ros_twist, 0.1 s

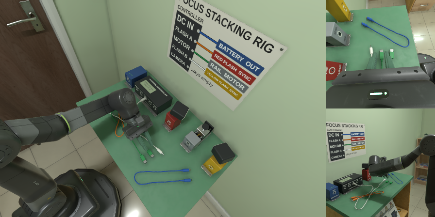R 479 -148 62, -4 -70 -71, -100 6 0, 22. Base. Camera 303 -316 701, 46 33 -82, 70 -71 10

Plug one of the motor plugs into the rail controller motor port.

twist: {linear: {x: -0.005, y: -0.018, z: -0.071}, angular: {x: 0.00, y: 0.00, z: -0.10}}
gripper: {position: 0.022}
cmd_vel: {linear: {x: 0.000, y: 0.000}, angular: {z: 0.00}}
